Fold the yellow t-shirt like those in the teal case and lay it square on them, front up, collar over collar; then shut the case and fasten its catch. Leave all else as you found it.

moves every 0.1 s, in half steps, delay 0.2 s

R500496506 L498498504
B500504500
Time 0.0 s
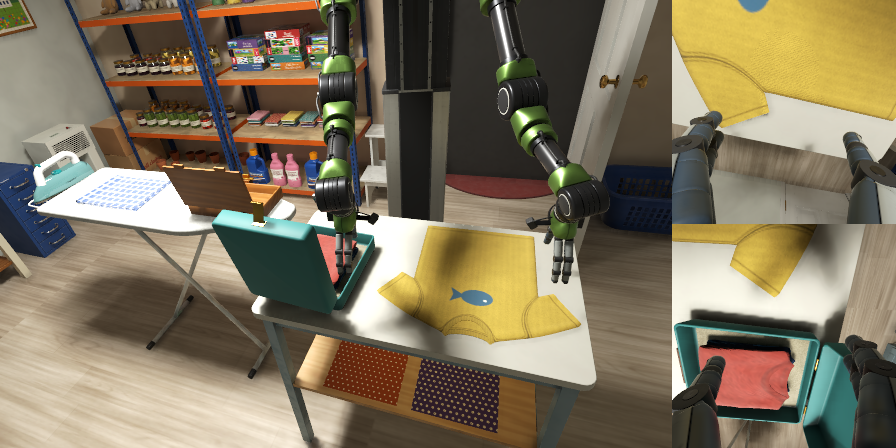C536 R488670453500600500478500402126t500425646i512574647m488574647e492584517 L619683442500600500522500598126t500575645i512426647m488426647e610599507

B500513500
L502496502 B500527500
R506496504 B500540500
B500550500
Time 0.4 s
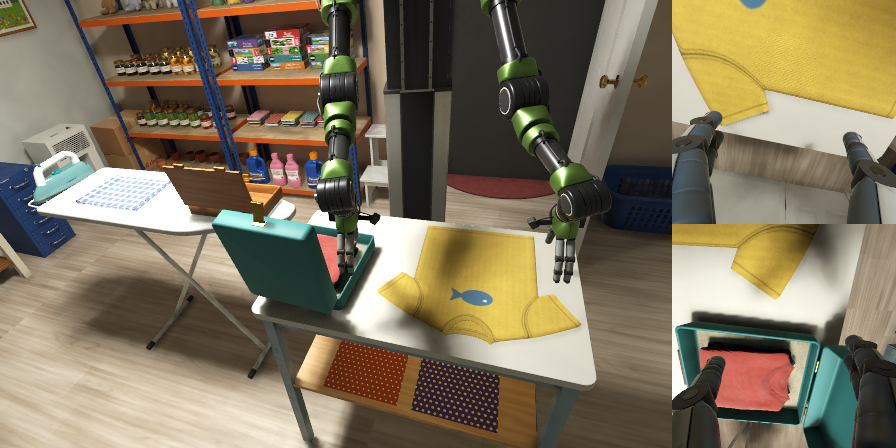C536 R491670452501600500478500402126t500425646i512574647m488574647e497584516 L622682441501600500522500598126t500575645i512426647m488426647e615599506

B500556500
B500558500
B500556500
B500550500
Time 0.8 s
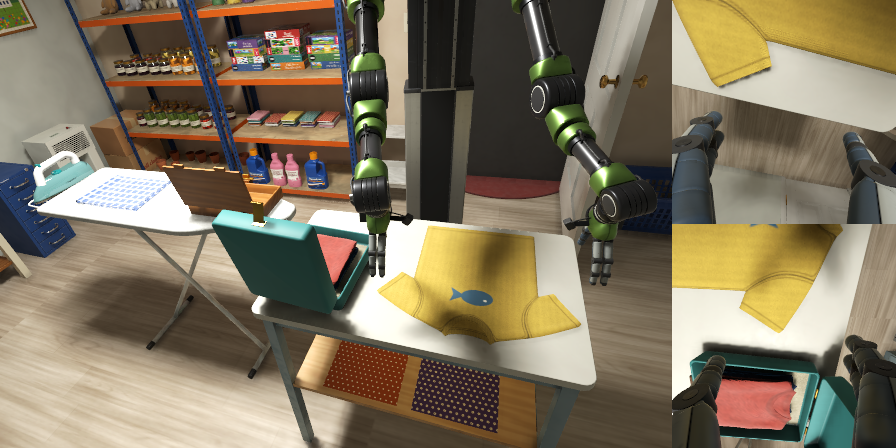C536 R515670447500600500478500402126t500425646i512574647m488574647e518584511 L646683436500600500522500598126t500575645i512426647m488426647e637599501

B500540500
B500528500
B500515500
hold
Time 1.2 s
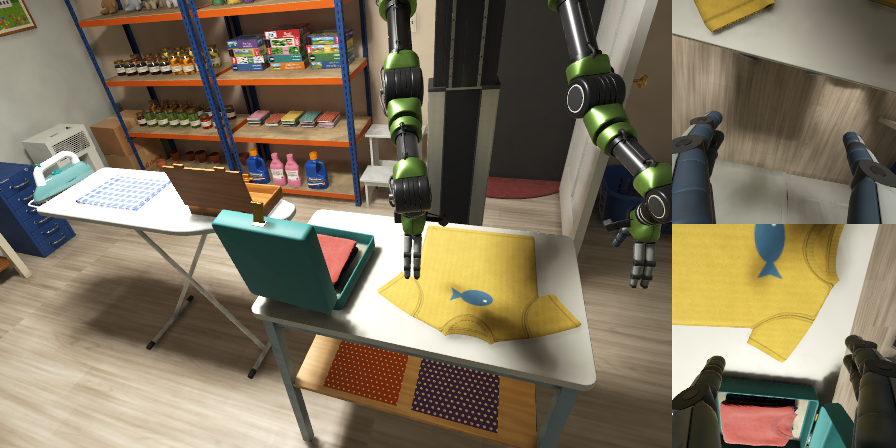C536 R532670443499600500478500402126t500425646i512574647m488574647e535584508 L663683432499600500522500598126t500575645i512426647m488426647e653599497

hold
hold
L500498504
hold
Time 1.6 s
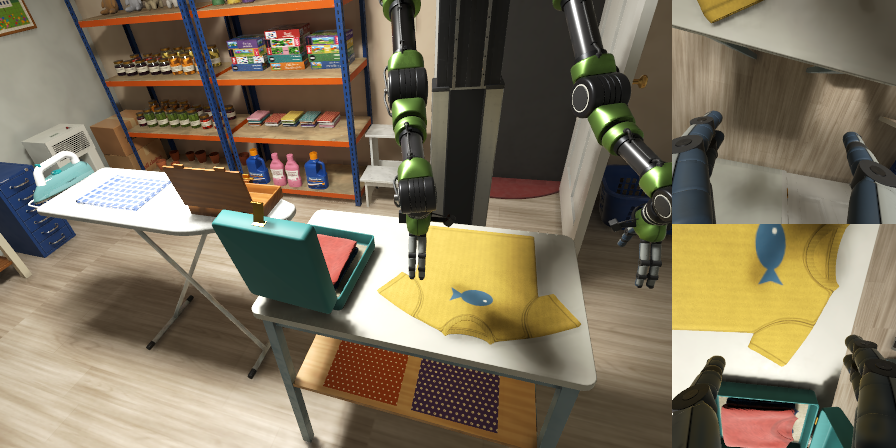C536 R531670443500600500478500402126t500425646i512574647m488574647e536584507 L662683432500600500522500598126t500575645i512426647m488426647e654599497

hold
hold
hold
hold
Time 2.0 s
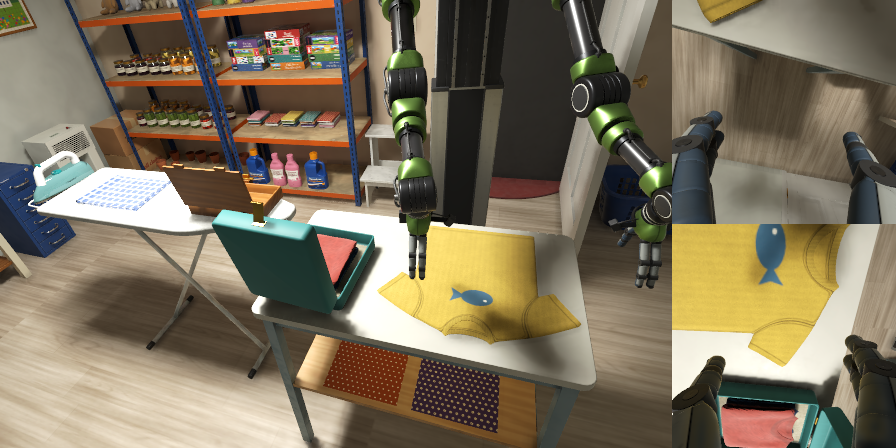C536 R532670443500600500478500402126t500425646i512574647m488574647e536584507 L663683432500600500522500598126t500575645i512426647m488426647e655599497

R496498506500506500500t500501500i500499500m500499500 L492496501500496500500t500498500i500502500m500502500
R498496504500510500500t500510500i500490500m500490500 L488496499500490500500t500490500i500510500m500510500
R498496504500514500500t500512500i500488500m500488500 L486494495500486500500t500488500i500512500m500512500
R498496502500516500500t500511499i500489499m500489499 L484494497500486500500t500489500i500511500m500511500
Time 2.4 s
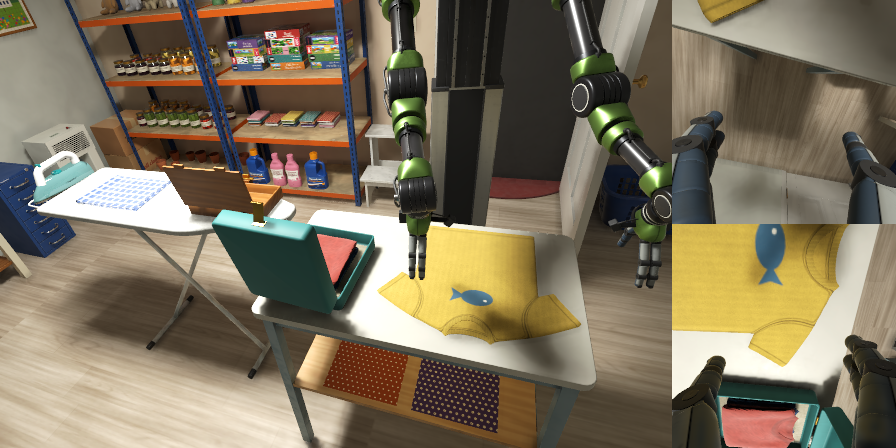C536 R532670443500600500476500403126t500428646i512571647m488571647e536583507 L662683432500600500520500598125t500572646i512429647m488429647e655598496

R496496504500518500500t500510499i500490499m500490499 L482494495500484500500t500489500i500511500m500511500
R498496504500520500500t500511500i500489500m500489500 L480494496500484500500t500489500i500511500m500511500
R496496504500520500500t500512500i500488500m500488500 L480492496500482500500t500489500i500511500m500511500
R496496504498522500500t500512500i500488500m500488500 L478492496500482500500t500489500i500511500m500511500
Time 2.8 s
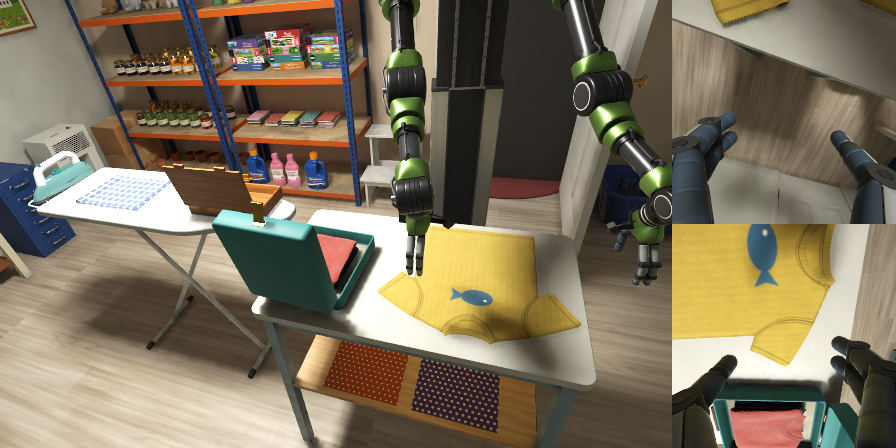C536 R532670443500600501467501406096t500443645i512556646m488556646e535583507 L660682430500600501511500599096t500557646i512444647m488444647e654596494

R496496502498522500500t500512500i500488500m500488500 L476490496500480500500t500489500i500511500m500511500
R496496504500524500500t500504500i500497500m500497500 L476490496500478500500t500495500i500505500m500505500
R496496500500526498500t500514499i500489500m500489500 L474488496498476500500t500492500i500506500m500506500
R496496502500530498500t500501500i500499500m500499500 L471490494498474500500t500498500i500503500m500503500
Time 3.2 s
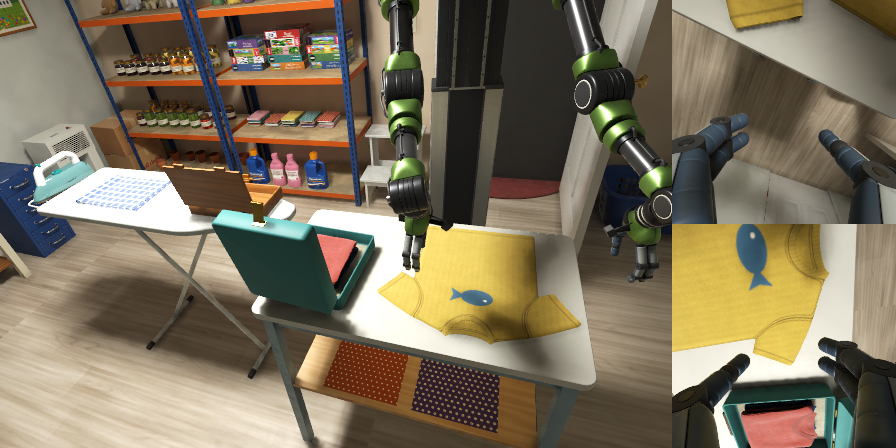C536 R531669442500600500455500411070t500456645i512543647m488543647e534585508 L656681429500600501500499600072t500545646i512456647m488456647e653595492

R496496500498532500500t500514498i500489499m500489499 L467490493498474500500t500496500i500504500m500504500
R496496502498534500500t500498500i500499500m500499500 L467488491500472500500t500488498i500510499m500510499
R496496502500534500500i500501500m500501500 L465488491500470500500t500498500i500502500m500502500
R494496500500536500500t500495501i500503500m500503500 L463488491500468500500t500501500
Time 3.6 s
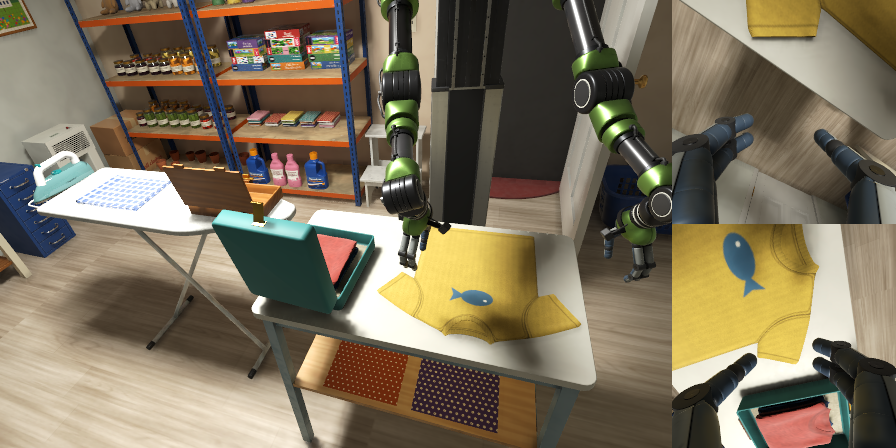C536 R531669442500600500440500420054t500465645i512536646m488536646e532586510 L651680427500600500485500599061t500539646i512461647m488461647e652594491

R494496500500538500500i500502500m500502500 L461488489500466500500
R494498500500540500500 L459486489500464502500
R496498500500542498500 L459486489500462502500
R496496498498544498500 L457486489498462500500
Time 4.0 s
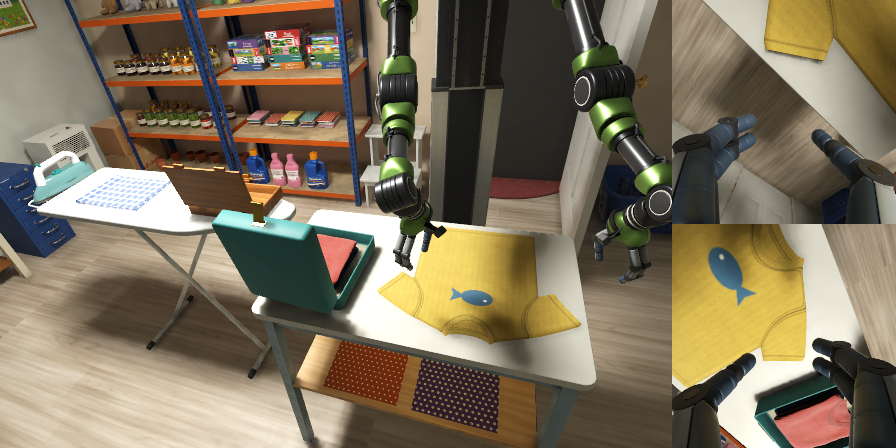C536 R530669441500600501424500435062t500460645i512539646m488539646e531589512 L644679425501600500466500594061t500540646i512461647m488461647e651591489

R494496498498544500500 L457486487498462500500
R494496498498546500500 L455486487498460500500
R494496498500546500500 L453486486500460502500
R496498498500548498500 L453486486500458500500
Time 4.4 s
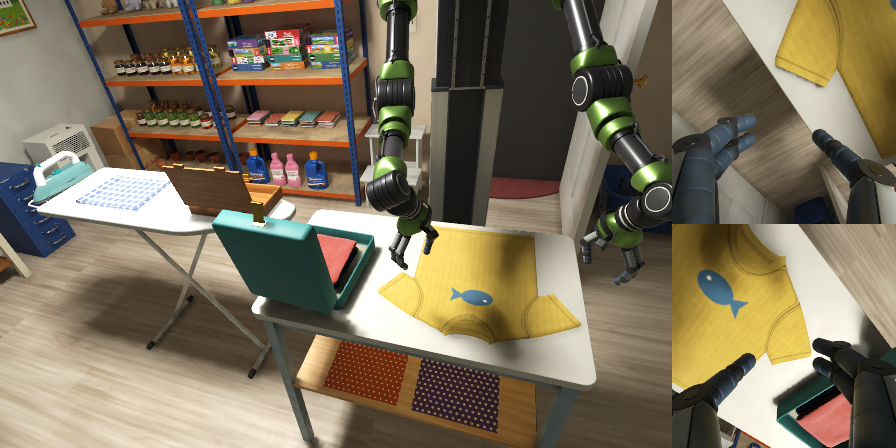C536 R529669440500600500410500457062t500460646i512539646m488539646e530593516 L637677422501600500446500584061t500540646i512461647m488461647e649591489

R494496498500548500500 L453486486500458500500
R494498498500548500500 L453486486498458500500
R494496498498546500500 L453486486498458502500
R496498498498546500500 L453486488498460502500
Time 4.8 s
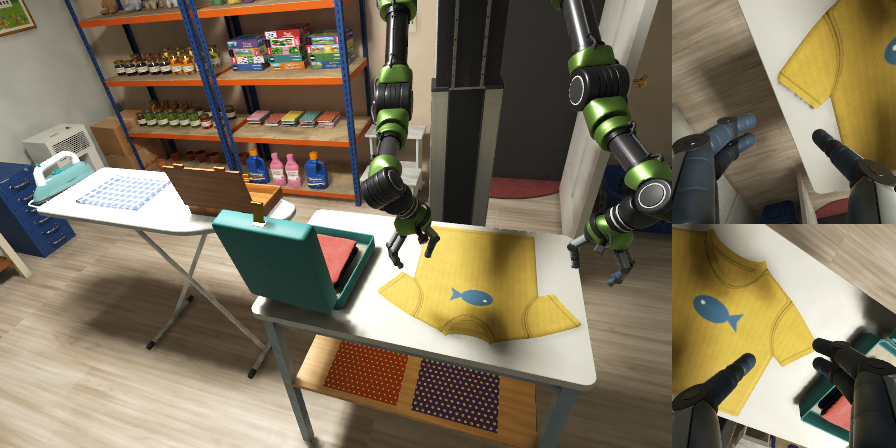C536 R528669440500600500401500483062t500460646i512539646m488539646e529597520 L629675419501600500427500568061t500540646i512461647m488461647e647591489

R496496498498546500500 L455486487500460500500
R496498498500546500500 L457488487500460500500
R494496496500544500500 L457488485500462500500
R494498496500542500500 L459488485498462500500
